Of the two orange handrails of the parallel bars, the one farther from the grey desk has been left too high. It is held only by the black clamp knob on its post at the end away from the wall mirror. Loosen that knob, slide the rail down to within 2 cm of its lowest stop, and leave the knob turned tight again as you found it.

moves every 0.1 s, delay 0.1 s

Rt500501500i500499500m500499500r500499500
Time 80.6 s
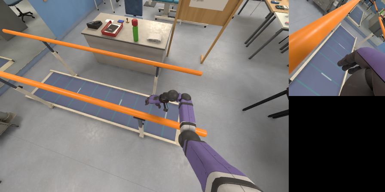C562 R516699334500600500404500528093t515490622i521603619m504605623r487605619l472601598e555639261

R493492500502502504500t500509500i500492502m500491500r500491500l500494503
R483480499505505510500t500512500i500490503m500488500r500488500l500492504
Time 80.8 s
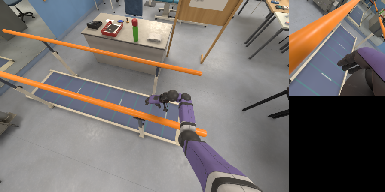C562 R515698334498600501404498529093t515492622i521601620m504603623r487603620l472601599e555639261

R475472495508507513500t500511500m500488500r500489500l500492504
R472470492510507514500t500511500i500492502m500488500r500490500l501494503
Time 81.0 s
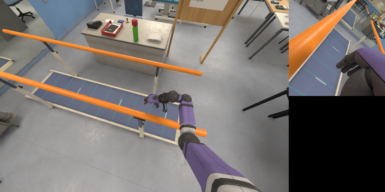C562 R510693334490599506407488534079t515501622i521595622m504594623r488594620l472594602e554642256

R471469486511507514500t500511500i500490501m500488500r500489500l501494503
R472468479513506512500t500510500i500489501m500489500r500489500l501491503
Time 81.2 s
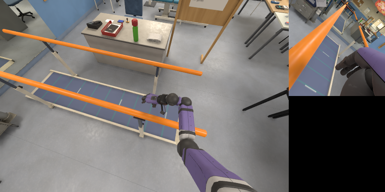C562 R504686332480597515410476537066t515507622i521590623m504587623r488588620l472591604e552645247

R473470468515506509500t500507500i500494500m500495500r500492500l500491503
R476473459517506505500t500505500i500495500m500496500l500496501
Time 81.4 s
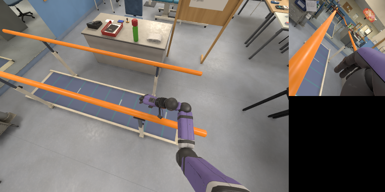C562 R498680326475593525414467538055t515512622i521583623m504582623r488582620l472585605e550648235

R479477452517505502500t500498500l500496501
R480481450517505500500t501510498i500490500m500494499
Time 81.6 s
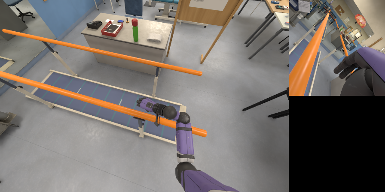C562 R493675317475589537416461536052t515514622i521581623m504580623r488581620l472583606e548650219

R481486451515505499500t500501500i500498500m500499500
R482493453512504499500t500502500i500497500m500499500
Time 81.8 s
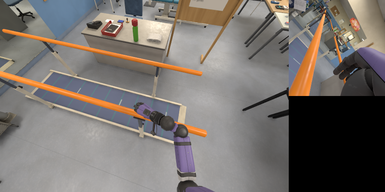C562 R489671307477585547417457535044t516518621i521576623m504577623r488581620l472581606e550648202

R484497459509502498500i500503500m500502500
R485501462507499497500t500499500
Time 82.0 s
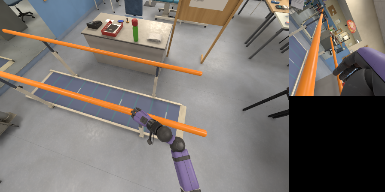C562 R486671298478582553417456534047t515516622i521577623m504578623r488581620l472581606e556645191

R484502465507497496500t500499500
R486502470506496496500
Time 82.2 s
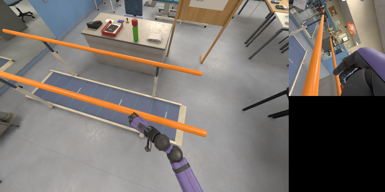C562 R482671291479580557415457530048t515516622i521579623m504579623r488581620l472581606e565643188

R493502483
R498500495
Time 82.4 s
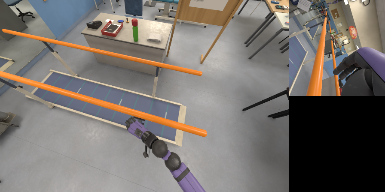C562 R481671286480579558413458527049t515516622i521579623m504579623r488581620l472581606e571642188

hold
hold
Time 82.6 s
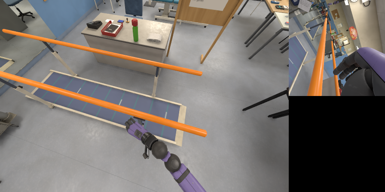C562 R481671286480579558413458527049t515516622i521579623m504579623r488581620l472581606e571642188

B498500500
B489500500
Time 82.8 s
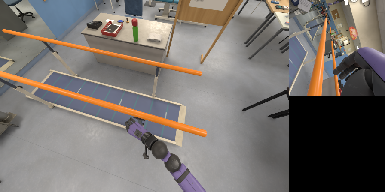C562 R480671286480579558413458527049t515516622i521579623m504579623r488581620l472581606e571642188

B475500500
B460500500
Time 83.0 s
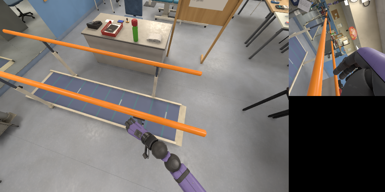C562 R480671286480579558413458527049t515516622i521579623m504579623r488581620l472581606e571642188

B448500499
B442500499
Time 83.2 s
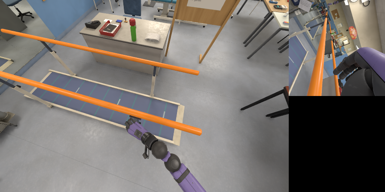C562 R480671286480579558413458527049t515516622i521579623m504579623r488581620l472581606e571642188

B441500500
B445500500
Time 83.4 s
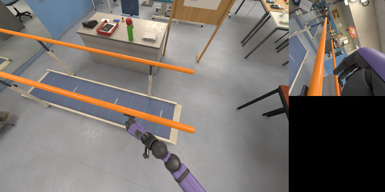C562 R481671286480579558413458527049t515516622i521579623m504579623r488581620l472581606e571642188

B454500500
B468500499
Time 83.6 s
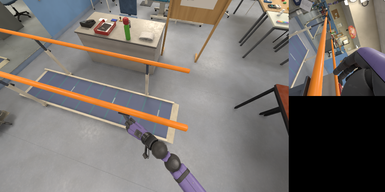C562 R481671286480579558413458527049t515516622i521579623m504579623r488581620l472581606e571642188

B484500500
hold
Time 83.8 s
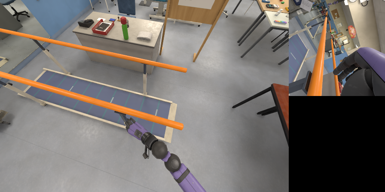C562 R481671286480579558413458527049t515516622i521579623m504579623r488581620l472581606e571642188

hold
hold
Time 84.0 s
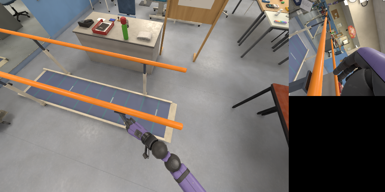C562 R480671286480579558413458527049t515516622i521579623m504579623r488581620l472581606e571642188

hold
hold
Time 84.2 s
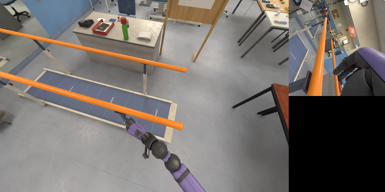C562 R480671286480579558413458527049t515516622i521579623m504579623r488581620l472581606e571642188

hold
R500501500
R500504500e500504500
R500507500e500508500
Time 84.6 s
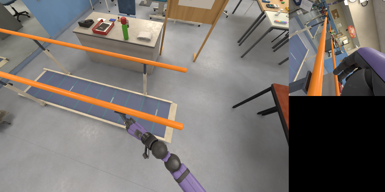C562 R480671286480579558413458527049t515516622i521579623m504579623r488581620l472581606e571642188

R500510500e500511500
R500513500e500514500
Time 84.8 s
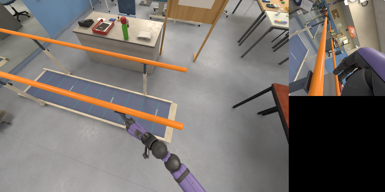C562 R480671286480579558413458527049t515516622i521579623m504579623r488581620l472581606e571642188

R500517500e500517500
R500520500e500520500
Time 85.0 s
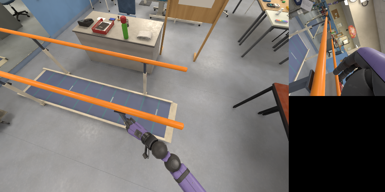C562 R480671286480579558413458527049t515516622i521579623m504579623r488581620l472581606e571643188

R500523500e500521500
R500526500e500522500
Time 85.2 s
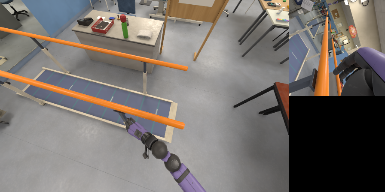C562 R480672286480579558413458527049t515516622i521579623m504579623r488581620l472581606e571643188

R500526500e500522500
R500524500e500522500
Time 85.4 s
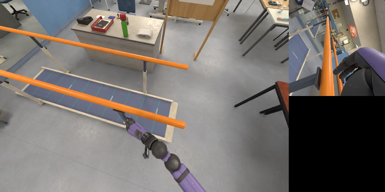C562 R480673286480579558413458527049t515516622i521579623m504579623r488581620l472581606e571643188

R500521500e500522500
R500522500e500522500
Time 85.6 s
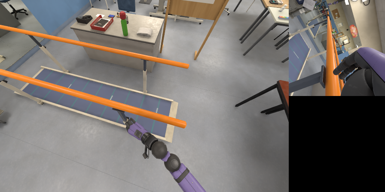C562 R480673286480579558413458527049t515516622i521579623m504579623r488581620l472581606e571643188

R500522500e500522500
R500523500e500522500
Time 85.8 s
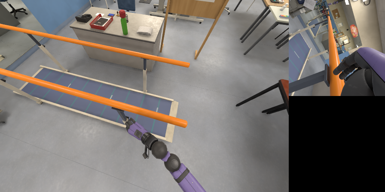C562 R480673286480579558413458527049t515516622i521579623m504579623r488581620l472581606e571643188

R500522500e500522500
R500521500e500522500
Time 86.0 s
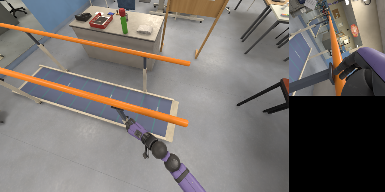C562 R480673286480579558413458527049t515516622i521579623m504579623r488581620l472581606e571643188

R500521500e500522500
R500521500e500522500
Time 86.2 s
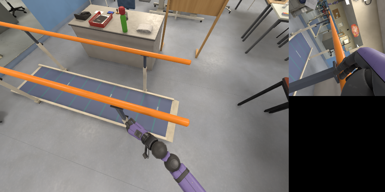C562 R480673286480579558413458527049t515516622i521579623m504579623r488581620l472581606e571643188

R500522500e500522500
R500522500e500522500
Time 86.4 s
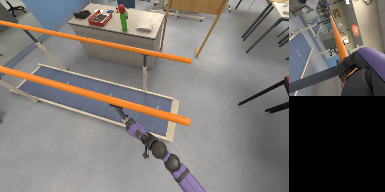C562 R480673286480579558413458527049t515516622i521579623m504579623r488581620l472581606e571643188

R500523500e500522500
R500522500e500522500
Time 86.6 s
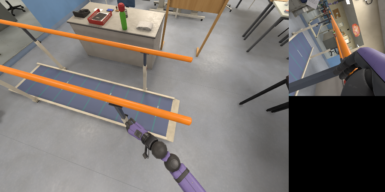C562 R480673286480579558413458527049t515516622i521579623m504579623r488581620l472581606e571643188

R500521500e500522500
R500522500e500522500
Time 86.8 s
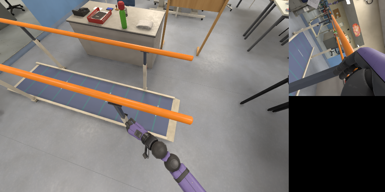C562 R480673286480579558413458527049t515516622i521579623m504579623r488581620l472581606e571643188

R500522500e500522500
R500521500e500522500
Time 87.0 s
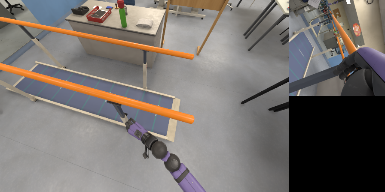C562 R480673286480579558413458527049t515516622i521579623m504579623r488581620l472581606e571643188

R500522500e500522500
R500522500e500522500
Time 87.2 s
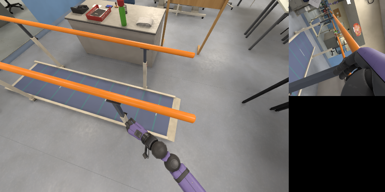C562 R480673286480579558413458527049t515516622i521579623m504579623r488581620l472581606e571643188

R500523500e500522500
R500521500e500522500
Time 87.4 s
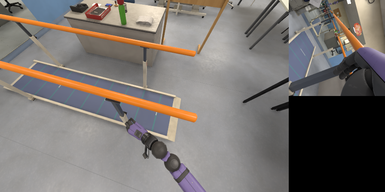C562 R480673286480579558413458527049t515516622i521579623m504579623r488581620l472581606e571643188

R500522500e500522500
R500520500e500522500
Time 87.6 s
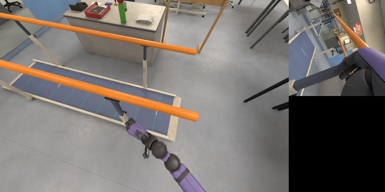C562 R480673286480579558413458527049t515516622i521579623m504579623r488581620l472581606e571643188

R500521500e500522500
R500521500e500522500
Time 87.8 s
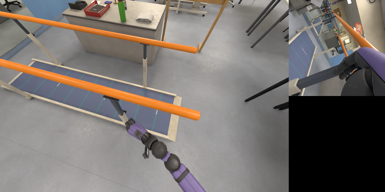C562 R480673286480579558413458527049t515516622i521579623m504579623r488581620l472581606e571643188

R500524500e500522500
R500523500e500522500
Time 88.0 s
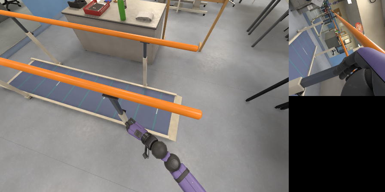C562 R480673286480579558413458527049t515516622i521579623m504579623r488581620l472581606e571643188

R500522500e500522500
R500521500e500522500
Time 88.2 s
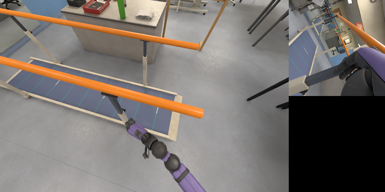C562 R480673286480579558413458527049t515516622i521579623m504579623r488581620l472581606e571643188

R500522500e500522500
R500522500e500522500
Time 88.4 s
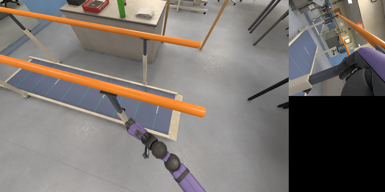C562 R480673286480579558413458527049t515516622i521579623m504579623r488581620l472581606e571643188

R500521500e500522500
R500521500e500522500
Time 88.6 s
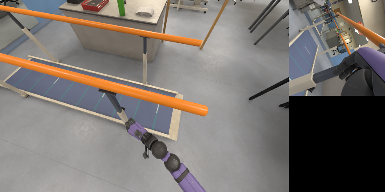C562 R480673286480579558413458527049t515516622i521579623m504579623r488581620l472581606e571643188

R500520500e500522500
R500518500e500522500
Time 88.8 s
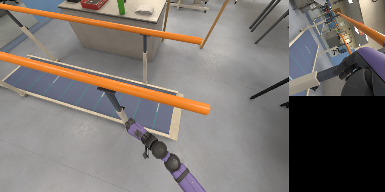C562 R480673286480579558413458527049t515516622i521579623m504579623r488581620l472581606e571643188

R500515500e500520500
R500512500e500514500
